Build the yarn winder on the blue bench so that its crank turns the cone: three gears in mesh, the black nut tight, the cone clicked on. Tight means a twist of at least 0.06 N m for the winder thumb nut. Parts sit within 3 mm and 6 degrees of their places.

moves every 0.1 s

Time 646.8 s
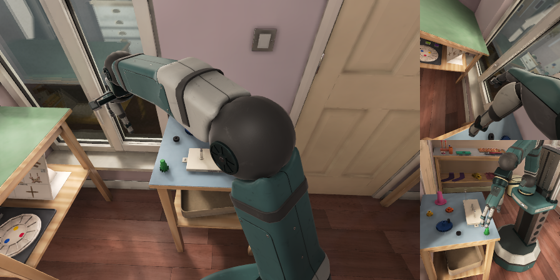C544 R429602379500600500433500574096t515488623i521606624m504606625e511541295

Rt500501500i500499500m500499500
R506503499t500512501i500488501m500488500
R514509497500501500500t500511501i500487501
R523518495500503500500t500515501i500486501m500488500
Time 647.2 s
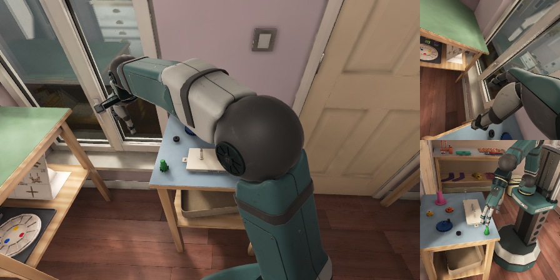C544 R433605378500600500433500575082t515498624i521594625m504596625e512540294

R531529493500504500500t500512500i500488500m500488500
R534538493500504500500t500513500i500488500m500488500
R534543493500504500500t500513500i500490500m500488500
R532545493500504500500t500512500i500489500m500488500
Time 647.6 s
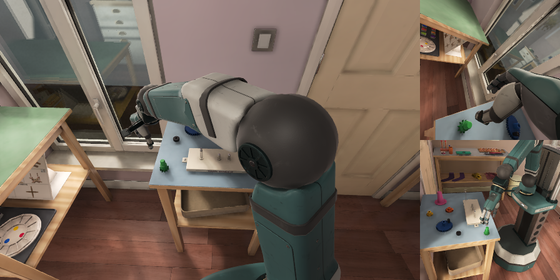C544 R446622375500600500438500579053t515513624i521581626m504582625e518537290

R529544494500503499500t500499500i500499500m500499500
R521538496500502499500t501510499i500492499m500497499
R513530498500502500500t500502500i500496500m500495500
R507518499m500495500
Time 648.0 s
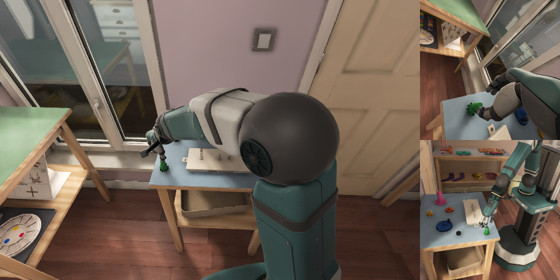C544 R454637373500600500441500581040t516520624i521573625m504576625e519538291

Rt500501500m500495500
Rt500510499i500493499
Rt501522495i500486496m500494498
Rt499500500i500498500m500499500
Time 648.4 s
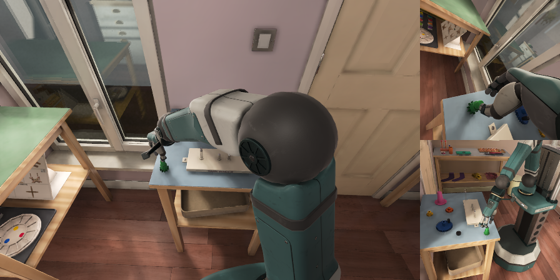C544 R454637373500600500441500581021t516532622i521564624m504571624e519538292

R500504501t500500501i500498501m500496501
R500509501t499496502i500501502m500497501
R500514500t500501501i500497500m500496500
R500517500t500504500i500495500m500495500
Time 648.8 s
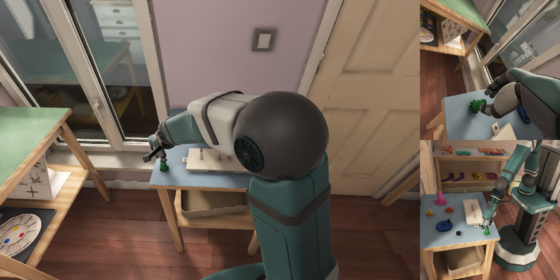C544 R454642373500600500441500581023t515528624i521564625m504568625e518539293

R500516500t500504500i500495500m500495500
R500512500t500504500m500495500
R500506500t500503500i500495500m500495500
R500502500t500504500i500495500m500495500
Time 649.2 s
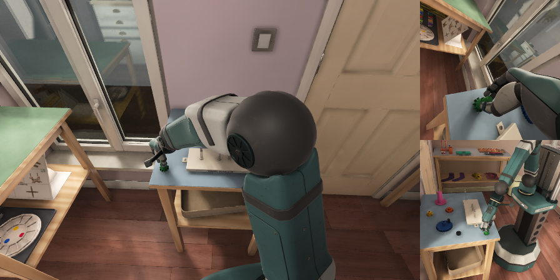C544 R454646373500600500441500581013t515532624i521559626m504562625e516540296

Rt500504500i500495500m500495500
Rt500499500i500499500m500495500
Rt500505498i500496498m500499499
Rt501513496i499492497m500497498
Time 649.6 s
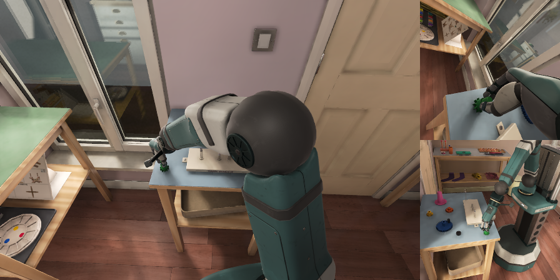C544 R454646373500600500441500581011t515532624i521556625m504559626e516540296

Rt501516495i499491497
Ri499492497m500496498
Ri500491497m500495498
hold
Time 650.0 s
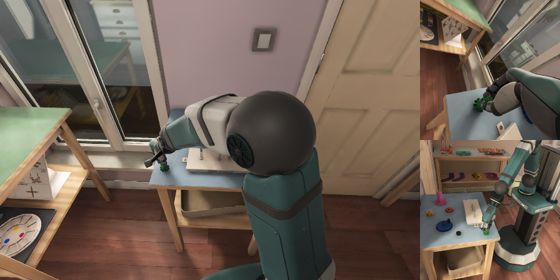C544 R454646373500600500441500581008t515534624i521556625m504560625e516540296

Rt502514496
R502495499t502515496i499492497m501494498
R505487498t502515495m501493497
R516482496500502500500t502515495i498491497m501492497
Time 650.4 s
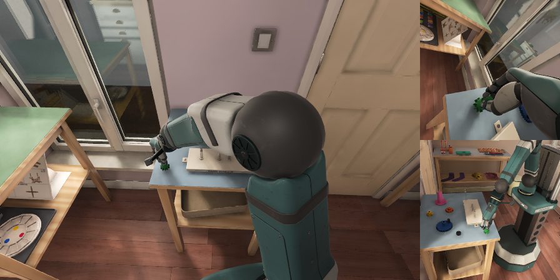C544 R456643373500600501441499581007t515535624i522554625m504560626e517539294

R530481493499505500500t502516495
R541482492499507500500i499490496
R547484494500508500500t502517494m501491496
R550486498500509500500t502519493i499489495
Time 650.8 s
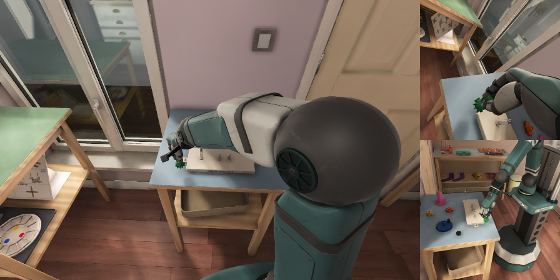C544 R473636369500600500450500587007t515535624i522554625m504560626e527534284

R551488502500510499500
R552489506500511499500
R552490510500513500500
R552492513500513500500
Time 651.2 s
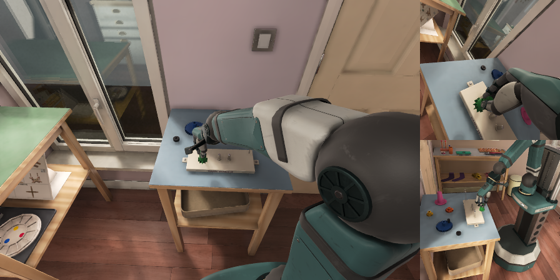C544 R494631372499600500466499594007t515535624i521554625m504560626e533533276

R552494517499513499500
R550497520499512499500
R546500522500511499500
R536505520501509499500
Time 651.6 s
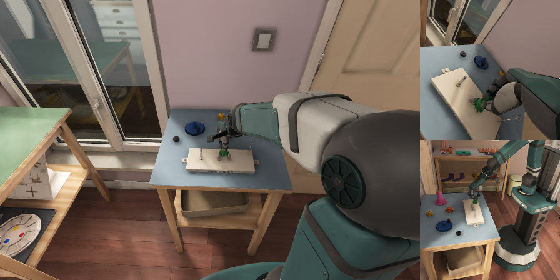C544 R513630379500600500483500598007t515535624i521554625m504560626e535533276

R523509514500506500500
R512509507
R506504503
R503501501501500499500
